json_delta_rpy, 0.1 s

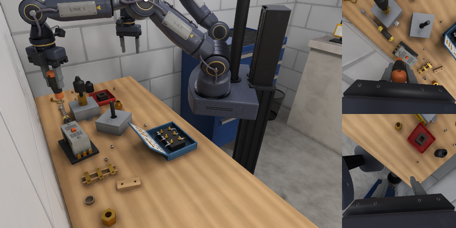R 481 1 1077, 0 0 -100, 100 0 0, 62. L 577 470 1100, 0 -1 -100, -99 13 0, 32. Base. Camera 68 1092 1425, 16 -83 -53, -98 -19 0

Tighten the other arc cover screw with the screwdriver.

{"left": {"position": {"x": -1.1, "y": -0.1, "z": 0.0}, "rotation": {"roll": 0.1, "pitch": -0.1, "yaw": 12.2}, "grip": 0.00}}
